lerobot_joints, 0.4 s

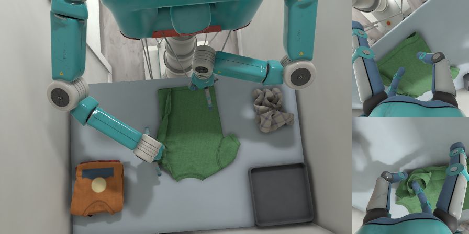R joints 48 28 -59 80 54 -83 -47, 472 -157 841, 3 1 -100, -18 98 0, 16, tips 0 -17 122, 89 0 113, 0 12 121, -89 0 114. L joints 49 19 -85 119 40 -100 26, 247 55 869, 17 6 -98, -18 98 3, 38, tips 0 26 123, 96 0 108, 0 -26 123, -96 0 108. Torso joints 553. Base. Camera 493 -74 1932, -13 1 -99, 10 99 0
{"right_j1.pos": 47.8, "right_j2.pos": 28.4, "right_j3.pos": -58.8, "right_j4.pos": 79.8, "right_j5.pos": 54.0, "right_j6.pos": -83.3, "right_j7.pos": -46.5, "right_grip.pos": 13, "right_thumb_x.pos": 0.0, "right_thumb_y.pos": -17.0, "right_thumb_z.pos": 122.4, "right_index_x.pos": 89.5, "right_index_y.pos": 0.0, "right_index_z.pos": 113.5, "right_middle_x.pos": 0.0, "right_middle_y.pos": 12.2, "right_middle_z.pos": 121.2, "right_ring_x.pos": -89.1, "right_ring_y.pos": 0.0, "right_ring_z.pos": 113.9, "left_j1.pos": 49.1, "left_j2.pos": 19.4, "left_j3.pos": -85.2, "left_j4.pos": 118.9, "left_j5.pos": 39.9, "left_j6.pos": -100.4, "left_j7.pos": 26.1, "left_grip.pos": 30, "left_thumb_x.pos": 0.0, "left_thumb_y.pos": 26.0, "left_thumb_z.pos": 123.0, "left_index_x.pos": 96.3, "left_index_y.pos": 0.0, "left_index_z.pos": 108.5, "left_middle_x.pos": 0.0, "left_middle_y.pos": -25.8, "left_middle_z.pos": 123.3, "left_ring_x.pos": -96.1, "left_ring_y.pos": 0.0, "left_ring_z.pos": 108.2, "t1.pos": 553.2, "forward.pos": 0.0, "left.pos": 0.0, "turn_left.pos": 0.0}

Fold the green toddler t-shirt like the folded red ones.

{"right_j1.pos": 47.9, "right_j2.pos": 29.5, "right_j3.pos": -57.2, "right_j4.pos": 82.5, "right_j5.pos": 54.0, "right_j6.pos": -85.7, "right_j7.pos": -41.3, "right_grip.pos": 30, "right_thumb_x.pos": 0.0, "right_thumb_y.pos": -25.7, "right_thumb_z.pos": 122.8, "right_index_x.pos": 95.4, "right_index_y.pos": 0.0, "right_index_z.pos": 108.9, "right_middle_x.pos": 0.0, "right_middle_y.pos": 25.5, "right_middle_z.pos": 123.1, "right_ring_x.pos": -95.8, "right_ring_y.pos": 0.0, "right_ring_z.pos": 108.4, "left_j1.pos": 49.1, "left_j2.pos": 19.4, "left_j3.pos": -85.2, "left_j4.pos": 118.9, "left_j5.pos": 39.9, "left_j6.pos": -100.4, "left_j7.pos": 26.1, "left_grip.pos": 30, "left_thumb_x.pos": 0.0, "left_thumb_y.pos": 26.3, "left_thumb_z.pos": 123.0, "left_index_x.pos": 96.7, "left_index_y.pos": 0.0, "left_index_z.pos": 108.4, "left_middle_x.pos": 0.0, "left_middle_y.pos": -26.3, "left_middle_z.pos": 123.3, "left_ring_x.pos": -95.4, "left_ring_y.pos": 0.0, "left_ring_z.pos": 108.8, "t1.pos": 553.2, "forward.pos": 0.1, "left.pos": 0.0, "turn_left.pos": 0.0}
